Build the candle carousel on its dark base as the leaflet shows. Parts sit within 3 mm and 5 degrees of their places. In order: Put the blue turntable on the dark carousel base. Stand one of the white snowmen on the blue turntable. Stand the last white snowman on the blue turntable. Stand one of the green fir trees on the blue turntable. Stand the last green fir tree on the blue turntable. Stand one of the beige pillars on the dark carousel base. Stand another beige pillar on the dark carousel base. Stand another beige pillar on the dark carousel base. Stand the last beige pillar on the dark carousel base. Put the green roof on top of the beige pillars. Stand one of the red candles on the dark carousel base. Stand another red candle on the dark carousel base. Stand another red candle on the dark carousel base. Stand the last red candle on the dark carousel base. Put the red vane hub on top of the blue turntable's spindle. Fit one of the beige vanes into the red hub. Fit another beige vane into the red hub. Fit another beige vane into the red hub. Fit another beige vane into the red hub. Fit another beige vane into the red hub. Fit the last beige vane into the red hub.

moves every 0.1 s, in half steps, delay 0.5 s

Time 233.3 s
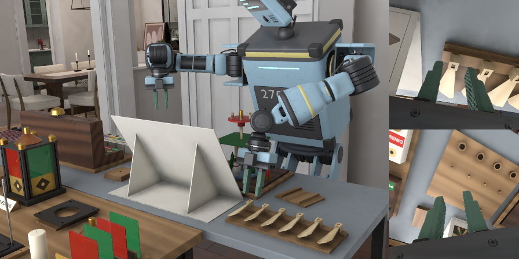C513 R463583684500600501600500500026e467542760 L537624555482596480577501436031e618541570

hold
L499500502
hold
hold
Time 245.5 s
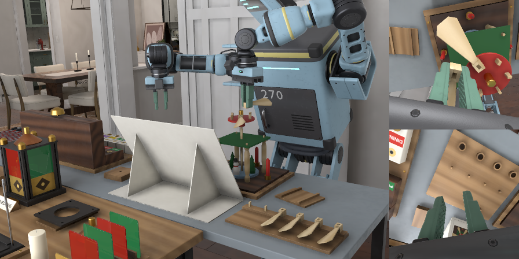C513 R463583684500600501600500500026e467542759 L541567612500600499436500577014e612490594

L498530521502478501500e481526484
L501518507e491518487
L499506502500498500500e496506494
hold
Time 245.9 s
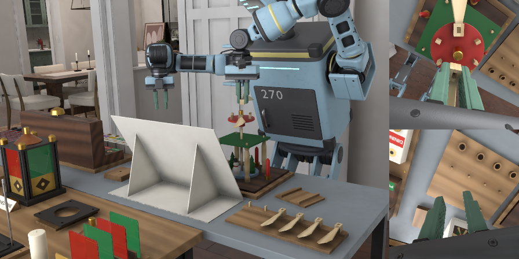C513 R463583684500600501600500500026e467542760 L540569631500600500403501523014e605484605

hold
hold
hold
L500504500
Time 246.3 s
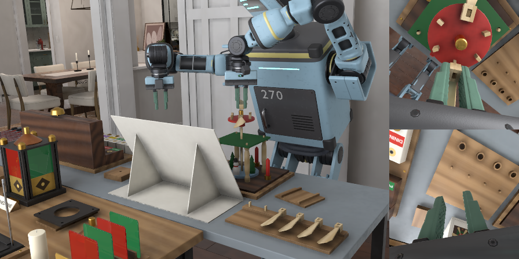C513 R463583684500600501600500500026e467542759 L539574634500600500401500514014e603488603

L500510500e497514487
L502512501e495520482
L501512498e496518485
L500514500
L501520503
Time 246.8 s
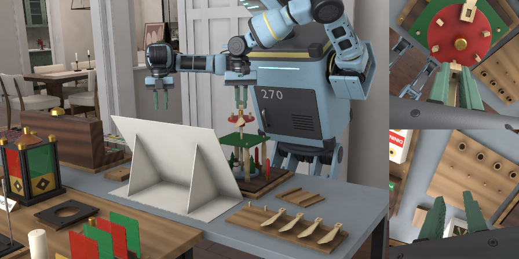C513 R463583684500600501600500500026e467542760 L539574634500600500401500513014e602488603

L501516503
L500514500
L500508500
hold
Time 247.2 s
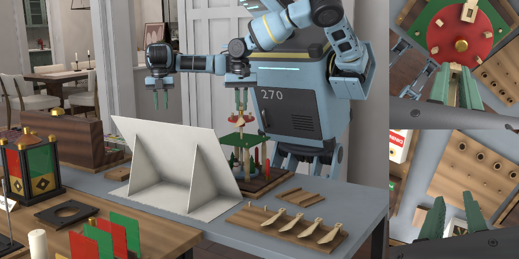C513 R463583684500600501600500500026e467542759 L539576634500600500401500514014e602491600

L500500500
hold
L500500500500500500510
hold
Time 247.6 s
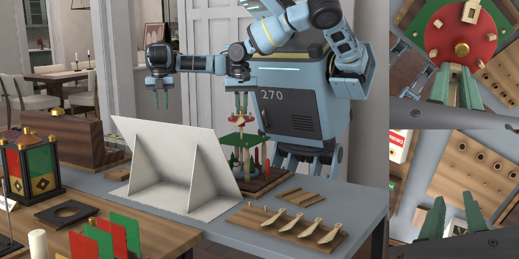C513 R463583684500600501600500500026e467542759 L539580634500600500401500513014e600493600

hold
hold
hold
hold
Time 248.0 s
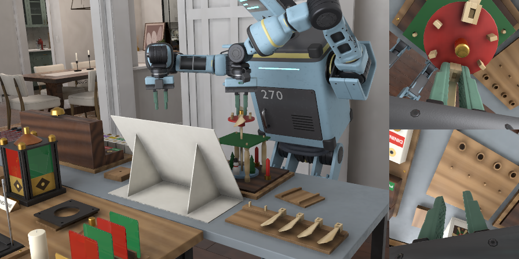C513 R463583684500600501600500500026e467542759 L539580634500600500401500514014e600492600

L500486500
L500468500
L500446500500504500500
L501430498501512498500e521502481
L502432487501534498500e520514468
L505446467502554501500e524516465
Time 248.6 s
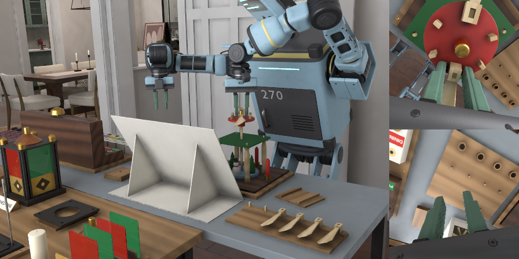C513 R463583684500600501600500500026e467543759 L539579634500600500401500514024e600492600

L511464436502574501500
L517482408501586498500
L518494395501586498500e545536451
L518498395500582500500e544534457
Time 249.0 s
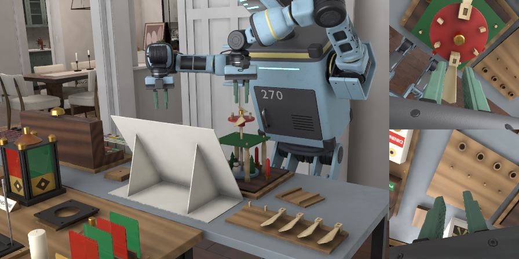C513 R463583684500600501600500500026e467542760 L540565633501600500403501526024e605492597

L519500398500580500500e541538458
L518500395502582501500e537542461
L518502393502584501500e534538468
L520504392500584500500
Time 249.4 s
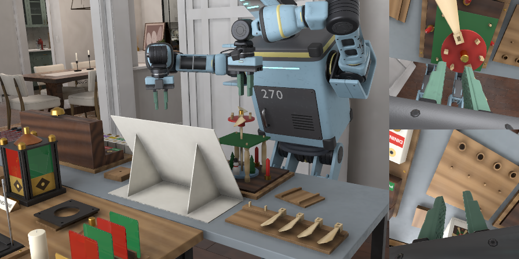C513 R463583684500600501600500500026e467542760 L542560618501600501429500570024e611497588

L519502394500586500500
L518520402502588501500
L516538410502588501500
L514564418502590501500
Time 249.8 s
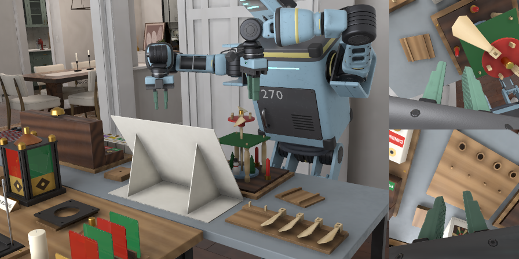C513 R463583684500600501600500500026e467542760 L546560595501600502482498598024e620505579

L512586426502594501500
L511600432502596501500e505556485
L511602438501594503500e502552487
L510604440503594504500e501560489
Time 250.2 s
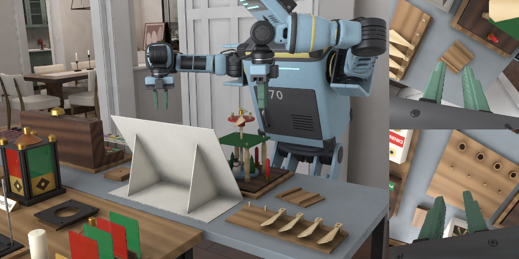C513 R463583684500600501600500500026e467542760 L551564571502600502552497586024e626517572

L512604439504594502500e497570492
L511600438502592501500e490564497
L509598442501588503500e484556501
L510594449503580504500e485550504
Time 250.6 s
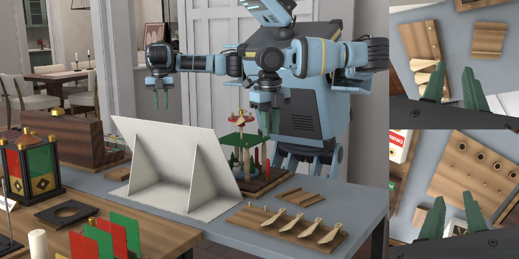C513 R463583684500600501600500500026e467542760 L553581557502600503592497540024e627526569

L506584461501564503500
L505572476500542500500
L502550487500520500500
L502530496
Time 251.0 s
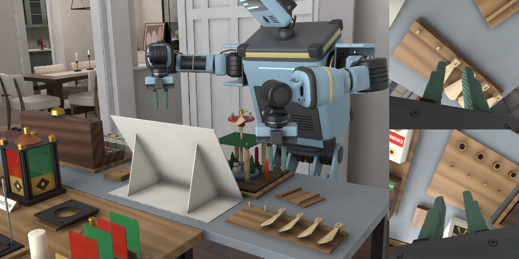C513 R463583684500600501600500500026e467542760 L555606542503600503594499465024e625543568

L500512500
hold
hold
L500514500500502500508
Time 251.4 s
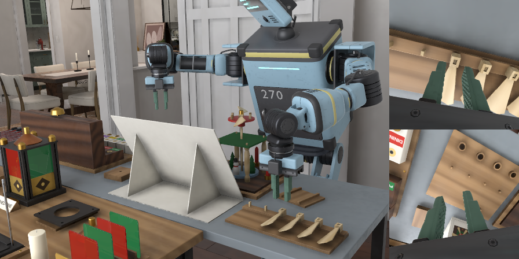C513 R463583684500600501600500500026e467542760 L556621536503600504577500437024e622550569

L502528501
L502536501500500500500
L500532500
L501520503
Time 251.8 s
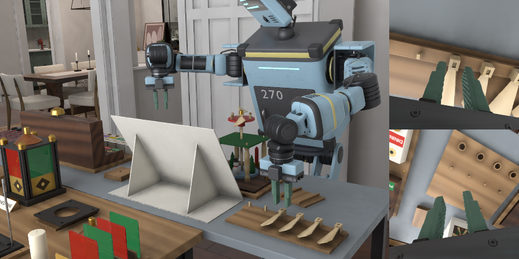C513 R463583684500600501600500500026e467542760 L556624536503600504577500436024e621553569

hold
L500500500
hold
hold
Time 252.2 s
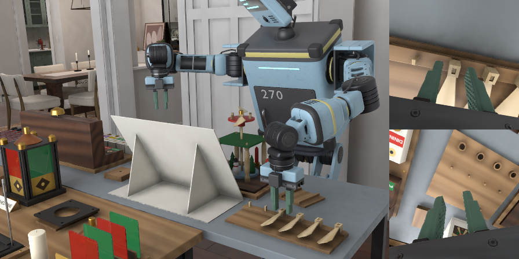C513 R463583684500600501600500500026e467542760 L556630536503600504577500436032e620556570

L500500500500500500468
hold
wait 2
L500498500
L500484500
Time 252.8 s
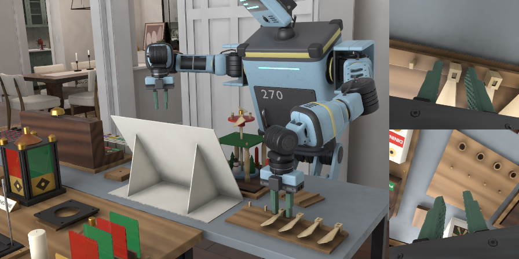C513 R463583684500600501600500500026e467542760 L556631536503600504577500436032e620556570

L498466499
L499444497
L497430501500498500500
L495424511500492500500
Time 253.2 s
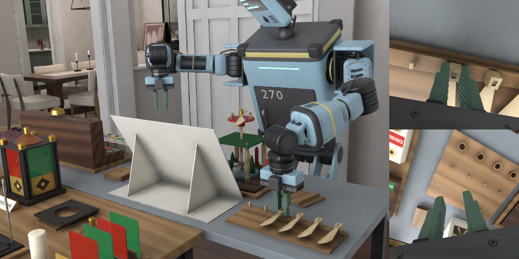C513 R463583684500600501600500500026e467542760 L556631536503600503577500436014e620556570

L493426528500484500500
L490432560500468500500
L489440590500450500500
L484440608499440502500e524460496
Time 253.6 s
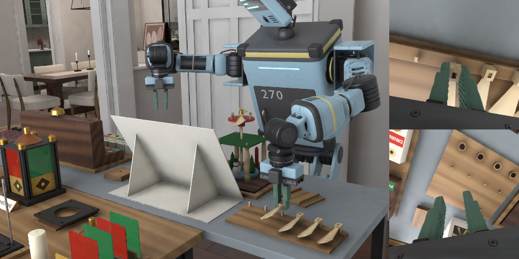C513 R463583684500600501600500500026e467542760 L556624536503600503577500436014e621553569

L484436617499436502500e512458499
L482436621500434500500e498456504
L482436621500434500500
L482436621500434500500
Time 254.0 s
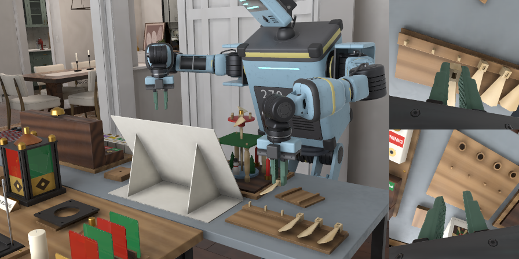C513 R463583684500600501600500500026e467542760 L555607545502600503587500451014e627543567

L482436621500432500500
L482436621500432500500
L483436619500434500500e454442526
L484438613501438498500
